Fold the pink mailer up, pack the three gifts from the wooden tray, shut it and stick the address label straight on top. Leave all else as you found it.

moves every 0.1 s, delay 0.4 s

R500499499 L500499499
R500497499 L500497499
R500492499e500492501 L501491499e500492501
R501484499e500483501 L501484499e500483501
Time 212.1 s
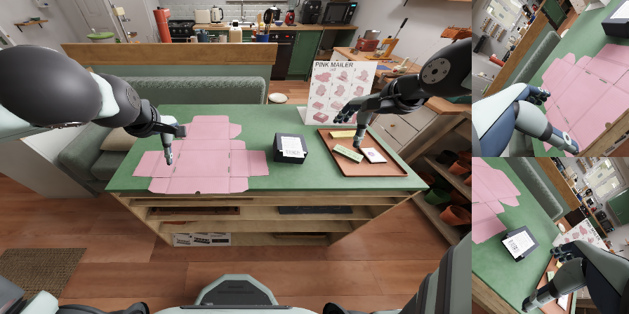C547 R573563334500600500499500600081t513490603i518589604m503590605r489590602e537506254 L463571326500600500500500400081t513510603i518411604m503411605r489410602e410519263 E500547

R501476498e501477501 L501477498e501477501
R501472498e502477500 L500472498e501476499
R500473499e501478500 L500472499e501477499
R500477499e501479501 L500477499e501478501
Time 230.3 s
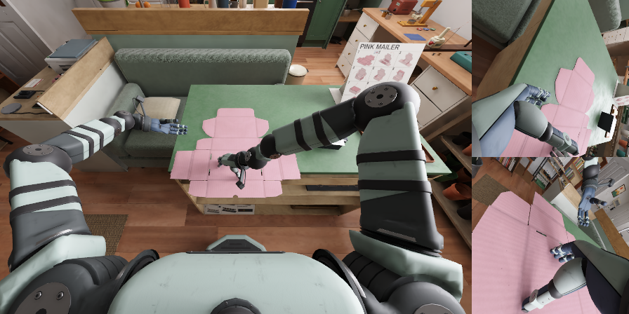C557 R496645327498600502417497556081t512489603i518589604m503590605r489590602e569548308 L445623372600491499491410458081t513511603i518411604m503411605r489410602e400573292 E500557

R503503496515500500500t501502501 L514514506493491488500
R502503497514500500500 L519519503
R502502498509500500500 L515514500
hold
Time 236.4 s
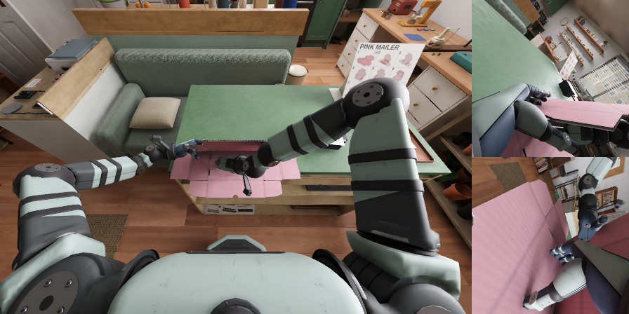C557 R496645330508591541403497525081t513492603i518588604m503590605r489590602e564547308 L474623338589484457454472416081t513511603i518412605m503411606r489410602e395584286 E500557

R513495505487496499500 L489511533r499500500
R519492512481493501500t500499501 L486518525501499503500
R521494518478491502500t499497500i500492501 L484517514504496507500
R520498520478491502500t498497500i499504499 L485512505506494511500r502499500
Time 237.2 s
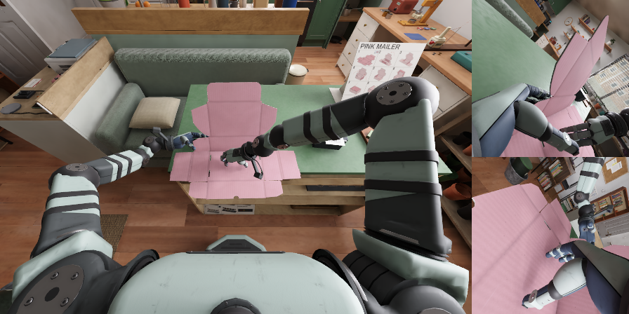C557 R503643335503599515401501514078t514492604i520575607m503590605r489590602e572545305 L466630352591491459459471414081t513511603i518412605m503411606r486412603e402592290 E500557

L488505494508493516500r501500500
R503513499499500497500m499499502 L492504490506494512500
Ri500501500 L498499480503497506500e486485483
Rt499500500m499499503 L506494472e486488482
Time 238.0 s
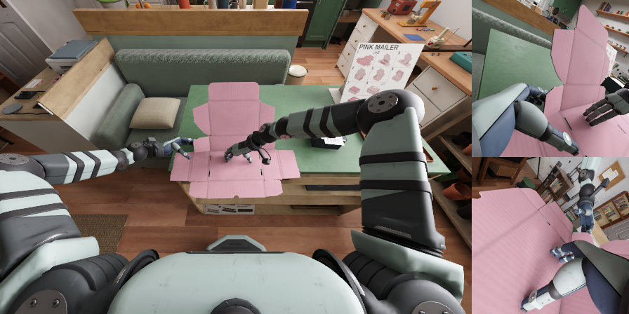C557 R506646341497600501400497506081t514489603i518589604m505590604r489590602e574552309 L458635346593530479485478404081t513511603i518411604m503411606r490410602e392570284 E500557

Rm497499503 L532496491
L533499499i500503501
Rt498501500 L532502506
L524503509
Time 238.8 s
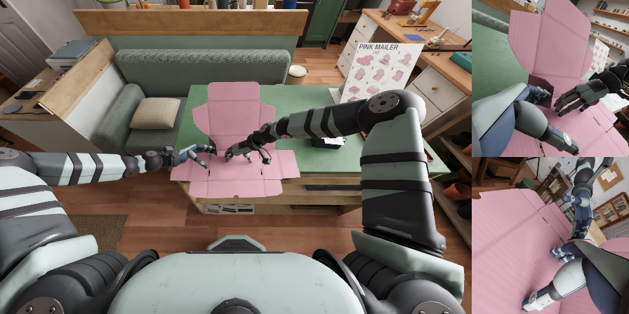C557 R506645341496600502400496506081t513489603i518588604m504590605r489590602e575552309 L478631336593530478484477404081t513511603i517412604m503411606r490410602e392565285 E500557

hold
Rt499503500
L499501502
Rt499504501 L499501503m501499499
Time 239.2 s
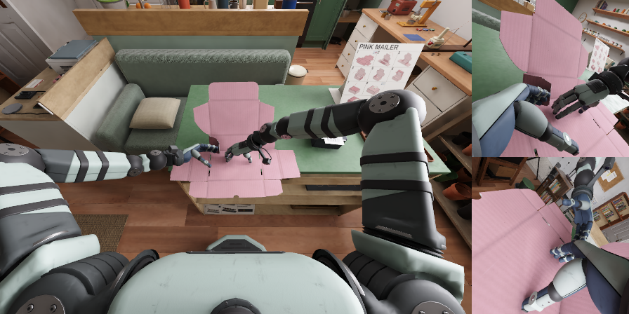C557 R506645341496600502400496506081t513489603i518588604m504590605r489590602e575552309 L480631336593530478485477404081t513511603i517411604m503411605r490410602e395566288 E500557

Rt499505502m497498502
Rt500506502
hold
Rt499504500
Lm499498500
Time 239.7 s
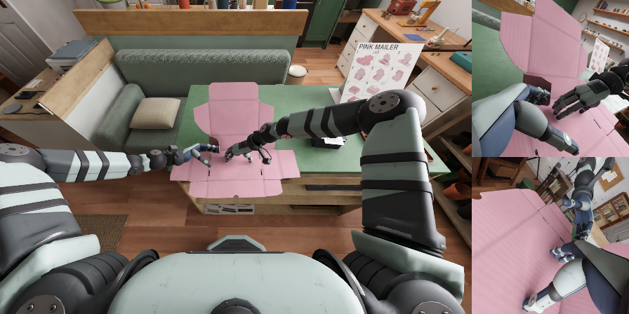C557 R506645341496600502400496506081t512490603i518588604m504590605r489590602e575552309 L480631337593530478485477404081t513511603i517411604m504411605r490410602e394566288 E500557

Rm497497502
hold
hold
Rt500503501
Lm499499501
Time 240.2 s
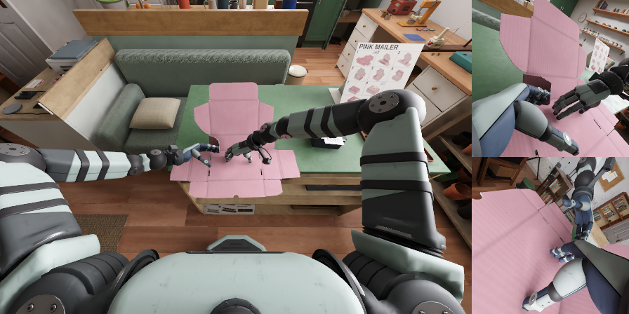C557 R506645341497600502400497506081t512491603i518588604m504591605r489590602e575552309 L480631337593530478485477404081t513511603i517411604m504411605r490410602e395566288 E500557

hold
hold
Rt500503500m496497501 Lm500501500
hold
hold
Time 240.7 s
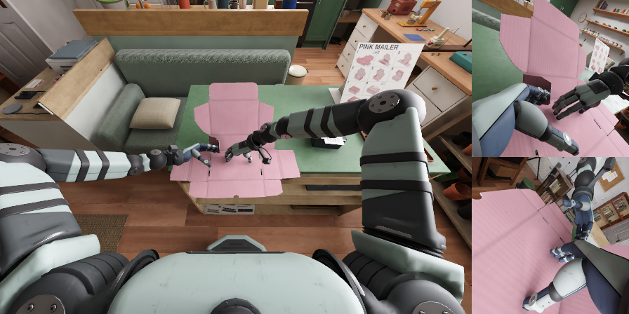C557 R506645341497600502400497506081t512491603i518588604m504590605r489590602e575552309 L480631337593530478485477404081t513511603i517411604m503409605r490410602e395566288 E500557

Rt501503501
hold
L498500499
Rm497496503 L484498492500499500500m501499499
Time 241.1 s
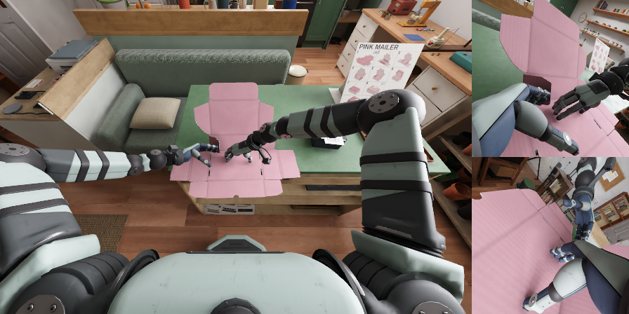C557 R506645341497600501400497506081t512491602i518588604m503590605r489590602e574552309 L480631337593530478485477404081t513511603i517411604m503411606r490410602e395566288 E500557

L468495483500498500500
L458491476502498501500
L460489473505499501500
L478492475513501503500
L498497478521501506500
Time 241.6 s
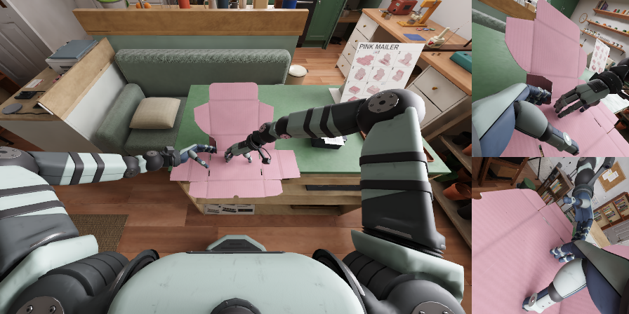C557 R505645340497600501400497506081t513490603i518588604m503590604r489590602e574552309 L475631334593530479486477404081t513511603i517411604m503410605r490410602e393565285 E500557

L510500480526501508500
Rt502503501 L513501479528501509500
Rm497497503 L513502479528502509500m499501501e495515489
L513502478529502508500e497516495
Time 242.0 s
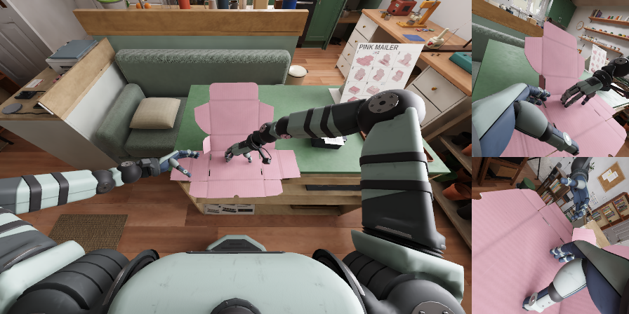C557 R506645341497600502400497506081t512491603i518588604m503589605r489590602e575552309 L463627325592536485487490401081t513511603i517411604m504410605r490410602e383564267 E500557

L512502479529501508500
Rt501503500 L513502479529501509500
L513503479529501509500
Rm497497502 L513503478529502508500
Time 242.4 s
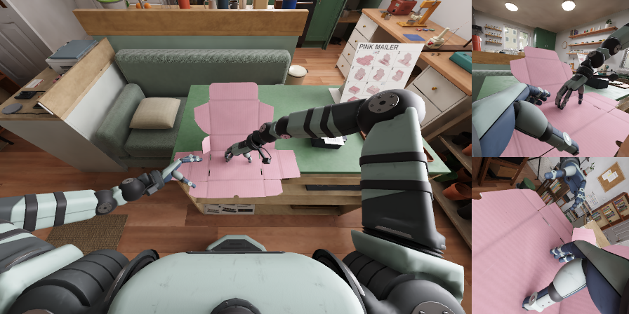C557 R506645341497600502400497506081t513491603i518588604m503589605r489590602e574552309 L468628316587550501485528405081t513511603i517411604m503410605r490410602e380569262 E500557

L513503478529502508500
L512504479529501509500
L512504479529501509500
Rm497497501 L513506480528501508500
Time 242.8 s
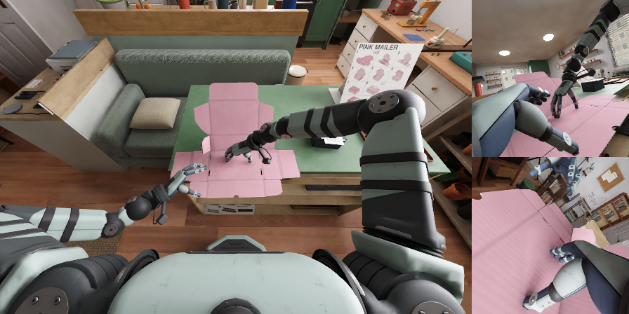C557 R506645341496600502400496506081t513492603i518588604m503590606r489590602e575552309 L473629307580556522478561424081t513511603i517411604m503411606r490410602e380576264 E500557

L518517487523501506500e518537515
L523528496516501505500e522543511
L527526507508500503500e520537507
L527518516e519526509
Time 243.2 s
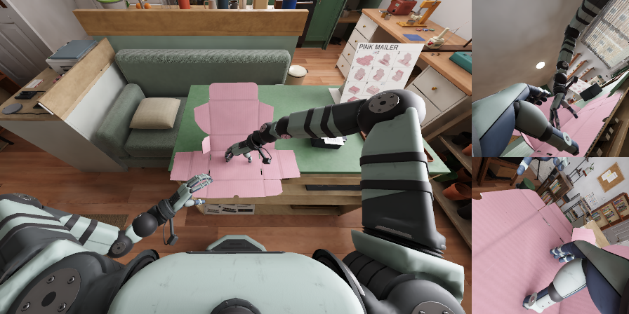C557 R506645341496600502400496506081t513492603i518588604m503590606r489590602e575552309 L478630299574552543468583455081t513511603i517411604m503411606r490410602e384586270 E500557

L525506521500500500500e517514514
L521496520
L513483515
L505473509
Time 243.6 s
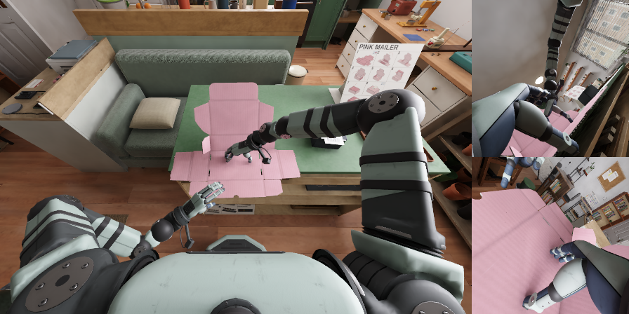C557 R506645341497600502400497506081t513492603i518588604m503590605r489590602e574552309 L488639299571546553462589473081t513511603i517411604m503411606r490410602e392602275 E500557

L501469511t497495502
L500470515t496493503
L499473521t496491503e494475508
Rt502502501 L498478526500500500500t495489503
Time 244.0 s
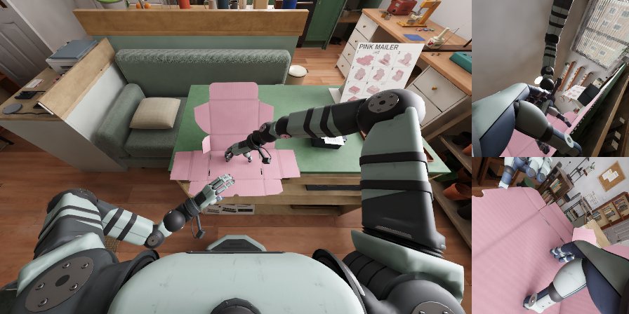C557 R506645341497600502400497506081t513492603i518588604m503590605r489590602e574552309 L495636305571547552462588472081t515516601i517411604m503411606r490410602e397604280 E500557

L498483530499501502500t495490503
L497489532497501505500t495491503
L496496533494502509500t495492502
Rm498496503 L494501533492503513500t494492502
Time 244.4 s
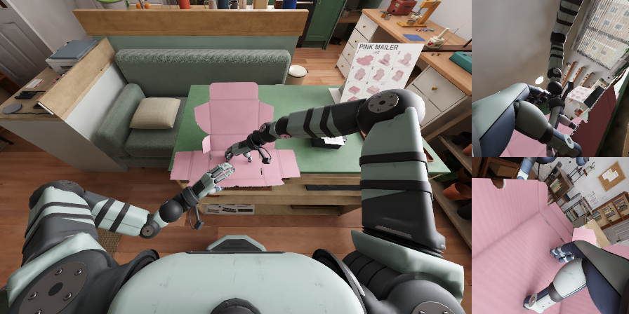C557 R506645341497600502400497506081t513492603i518588604m503590605r489590602e574552309 L495625311571547552462588472081t515514602i517411604m503411606r490410602e394596282 E500557

L492507532491504515500t493494501
Rm499496502 L491512530491503515500t492496500
Rm499496502 L491517526494503509500t491499500
L492519520499502503500t491501499
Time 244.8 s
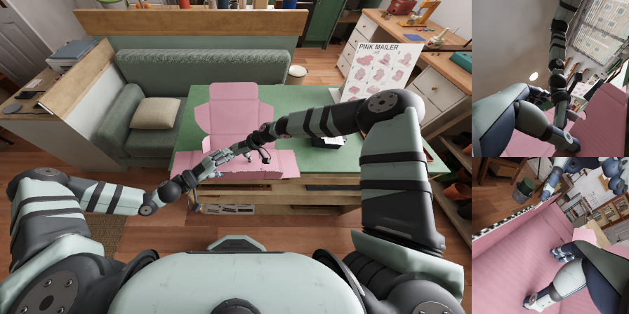C557 R505645341497600502400497506081t513492603i518588604m503590605r489590602e574552309 L494622323568556547454583468081t516509604i517411604m503411606r490410602e393585285 E500557

Rt502502500 L494515512501502500500t492503498
Lt490506498
Rm500496502 Lt487509496
L499508505500499500500t486511496
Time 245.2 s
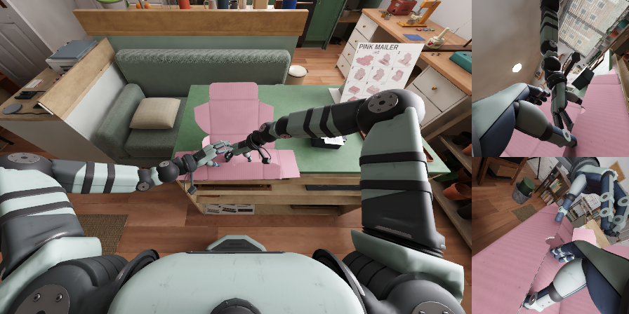C557 R505645341497600502400497506081t513492603i518588604m503590605r489590602e574552309 L491627333561570537440571463080t515503605i517411604m503411606r490410602e394573287 E500557

L501500497501498500500t485512495
L503492488502497498500t485513494
Rm500495502 L502488480506497493500t487513493
L499488473509497488500t492507495
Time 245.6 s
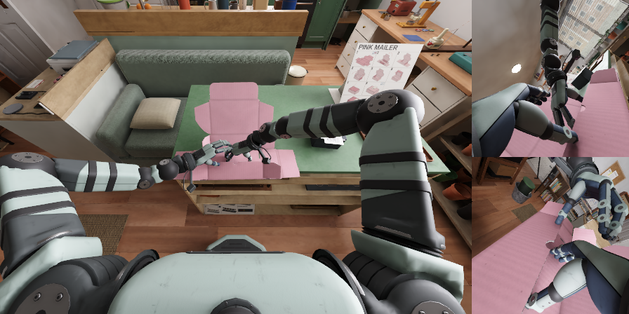C557 R506645342497600502400497506081t513492603i518588604m502590605r489590602e574552310 L491628335561570537440571464078t518502605i517411604m503411606r490410602e394574289 E500557

L494492470510497485500
L490496470510496486500t499501499
L484503469507497490500t501499501
L481507469504499494500t502498502
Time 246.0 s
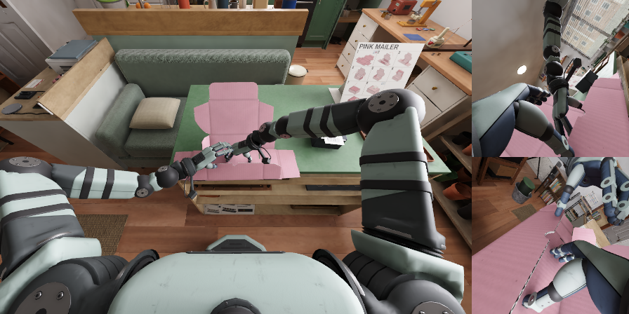C557 R505645341497600502400497506081t514492603i518588604m504590605r489590602e574552309 L492623328564564542446576465081t504514600i517411604m503411606r490410602e393575285 E500557

Rt500502501 L486506480t506496503
L495503492t508496503
L500501499500500500500
Rt500502501
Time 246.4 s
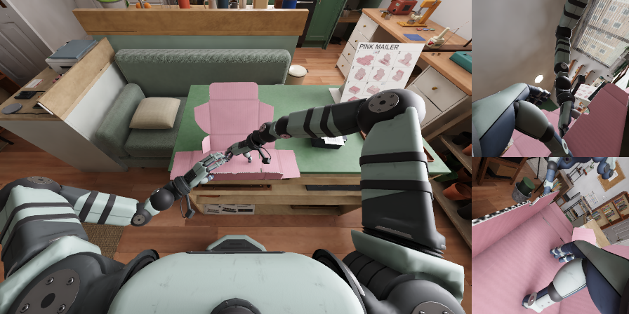C557 R506645341497600502400497506081t514492603i518588604m504590605r489590602e574552309 L487622315571548552461588472081t502515599i517411604m503411606r490410602e390586279 E500557

Rt499502500 Lt503500501
Rm499496503
hold
hold
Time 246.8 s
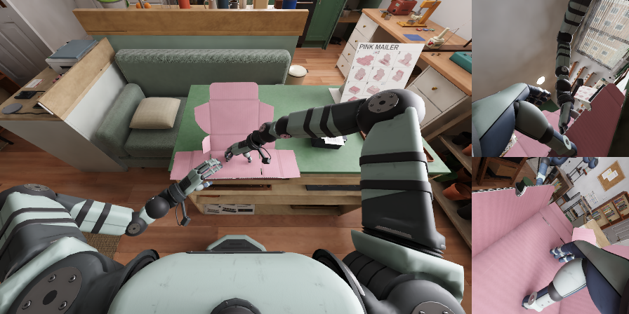C557 R506645341497600502400497506081t514492603i518588604m504589605r489590602e574552309 L485623312571546552462589473081t510511603i517411604m503411606r490410602e388587276 E500557

hold
Rt499502500
hold
Rt498502500
hold
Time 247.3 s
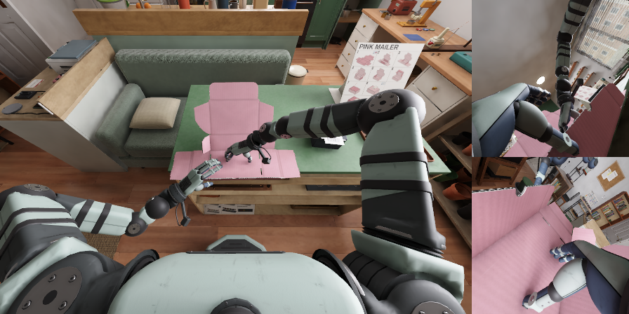C557 R506645341497600502400497507081t514492603i518588604m504590605r489590602e574552309 L485623312571547552462588473081t513511603i517411604m503411606r490410602e388587276 E500557

Rm499495502
hold
L500501500
hold
hold
Rm499495502
Rt498502501
hold
Rt497502501
hold
Rm499496502
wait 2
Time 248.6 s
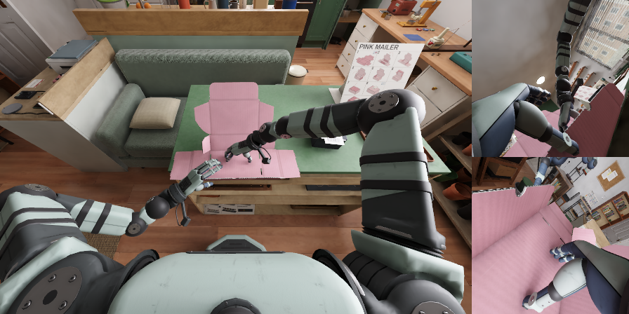C557 R506645341497600502400497507081t513492603i518588604m503589605r489590602e575552309 L485623312571547552462589473081t513511603i517411604m503411606r490410602e388588276 E500557

hold
Rt497503500
hold
hold
hold
hold
Rm500496502
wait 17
Rm500496503
hold
hold
hold
L509497509
L518495517499500501500
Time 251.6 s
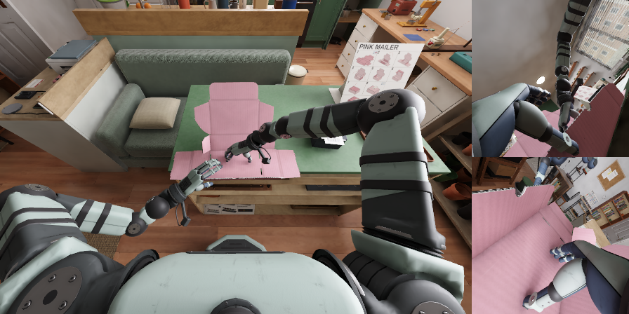C557 R506645341497600502400497507081t513492603i518588604m503590605r489590602e574552309 L485623312571547552462589473081t513511603i517411604m503411606r490410602e388588276 E500557

L522494522498501502500e514498520
Rm500496502 L520495523497501504500e512493518
L511498526495502508500e506481513
Rt498503501 L502502529492503512500t499498501e501470508
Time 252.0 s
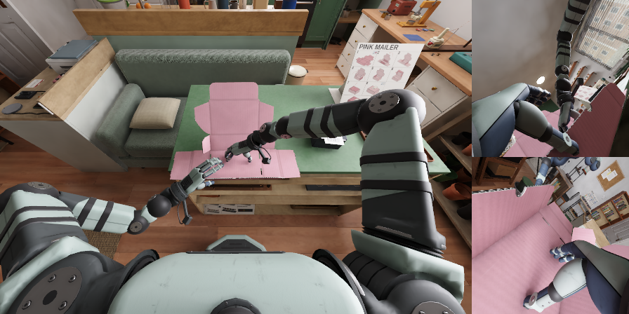C557 R506645341497600502400497507081t512492603i518588604m503590606r489590602e575552309 L487622314571547552462588473081t513511603i517411604m503411606r490410602e389588277 E500557

L496507530491503514500e499467505
L493511528491503514500t497497501
Rm499496501 L492517525494503509500t496498500
Rt499502500 L493520521498503503500t495499500
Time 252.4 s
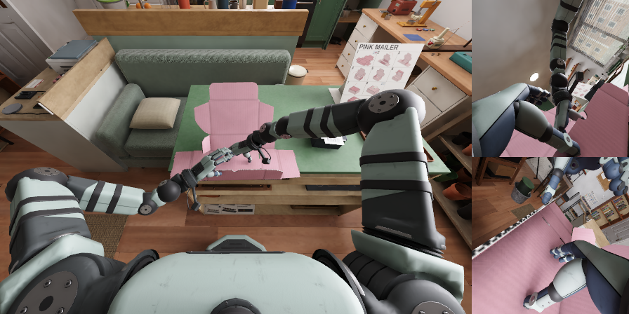C557 R505645341497600502400497507081t513492603i518588604m504590606r489590602e574552309 L494622323568556547454583469081t514512603i517411604m503411606r490410602e393584285 E500557

L496516513t494500500
L498512507t490501499
hold
Rt501502501m501495502 Lt486505498
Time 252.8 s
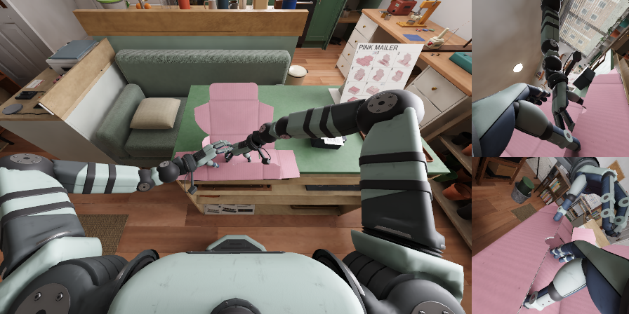C557 R505646341497600502400497507081t512493603i518588604m503590605r489590602e574552309 L491627334561570538441572463081t517509604i517411604m503411606r490410602e394574287 E500557

Lt485506497
Rt501502501m502495503 Lt484506497
Rt502502501 L500510504502501500500t482506497
Rt502502500 Lt482507496
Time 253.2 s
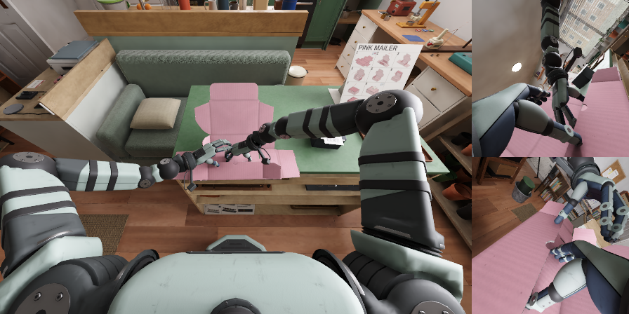C557 R506646342498600502400498507081t511493603i518588604m502590605r489590602e574552310 L491628336561570537440571463081t521506605i517411604m503411606r490410602e395574289 E500557

Rt502501500 L499510505t480507496
Lt479507495
Lt478507495
Lt478507494
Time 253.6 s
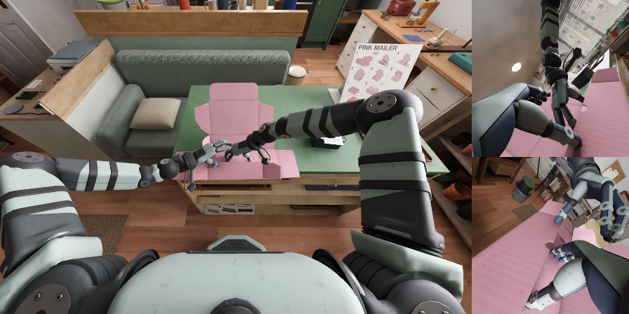C557 R506646342498600502400497507081t512493604i518588604m503590605r489590602e574552310 L491628335561571536440571463081t520508604i517411604m503411606r490410602e395574289 E500557

Rt503501501 Lt477508494
Rm502494502
Lt476508493
Rt503501500
Lt475508492
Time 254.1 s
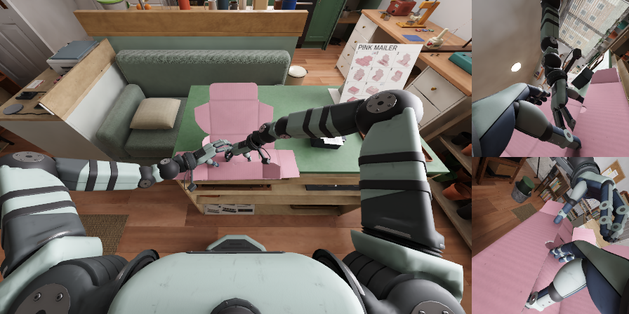C557 R505646342497600502400497507081t512493603i518588604m503590605r489590602e574552310 L491628335561571536440571462081t517509604i517411604m503411606r490410602e395574289 E500557

Lt475508492
Rt503500500
Lt475508491
Rt503500500 Lt475508491
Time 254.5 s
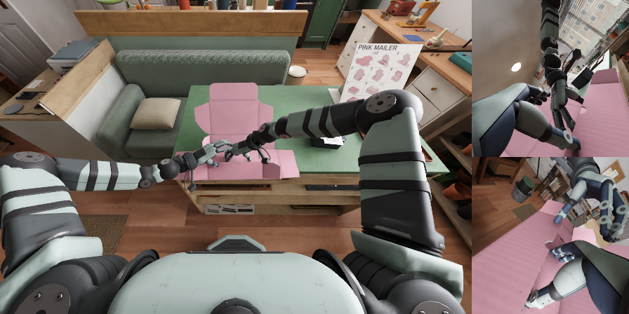C557 R505646342497600502400497507081t513493604i518588604m503590605r489590602e574552310 L491628335561570536441571462081t516509604i517411604m503411606r490410602e394574289 E500557

Rt503501500m501493502
Rt503500500
hold
hold
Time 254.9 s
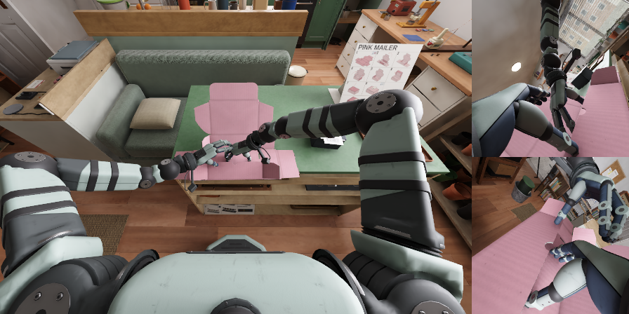C557 R505646342497600502400497507081t513493603i518588604m503591605r489590602e574552310 L491628335561570536441571462081t511511603i517411604m503411606r490410602e395574289 E500557

hold
Rm502492502 Lt480505493
Lt481505493
hold
Lt482505494
hold
Lt484505494
hold
Lt484505495
hold
Rm502492502
Lt485505495
hold
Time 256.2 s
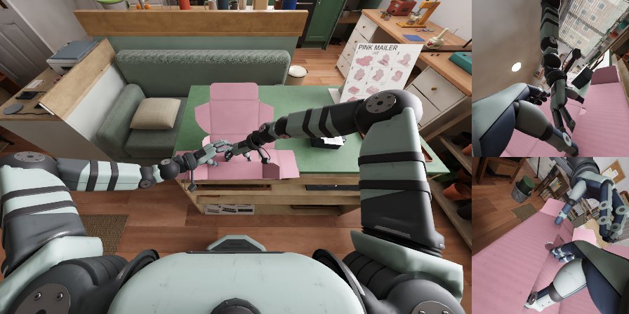C557 R505646342497600502400497507081t513493603i518588604m503590605r489590602e574552310 L491628335561570536441571462081t512511603i517411604m503411606r490410602e395574289 E500557

hold
Lt485505495
hold
hold
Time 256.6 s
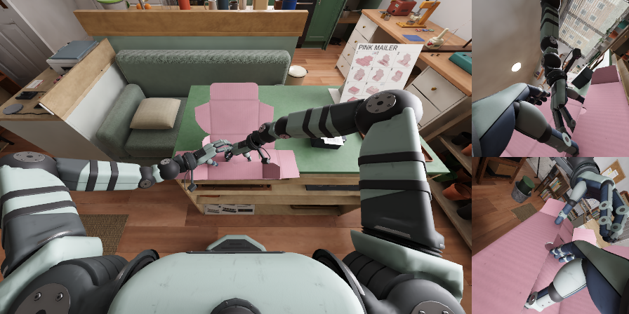C557 R505646342497600502400497507081t513492603i518588604m503590605r489590602e574552310 L491628335561570536440571462081t512511603i517411604m503411606r490410602e395574289 E500557

Lt484504495
Rm503492502
hold
Lt485504496
Rm502491503 Lt486504496
Lt487504496
Lt488504496
hold
Lt490505497
Lt492505497
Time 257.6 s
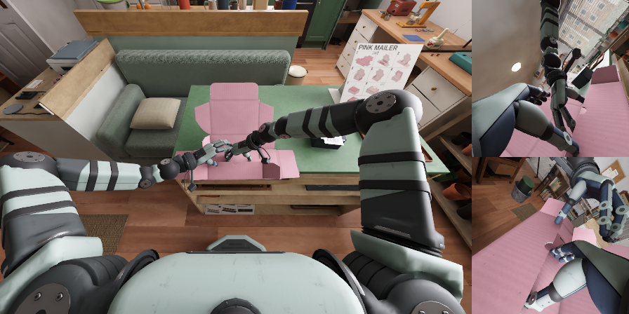C557 R505646342498600502400497507081t513492603i518588604m504590605r489590602e574552310 L491628335561570536440571462081t513511603i517411604m503411606r490410602e395574289 E500557

Rt502501500 Lt493505497
Lt491505497
Lt492505497
Lt493505497
Lt494505497
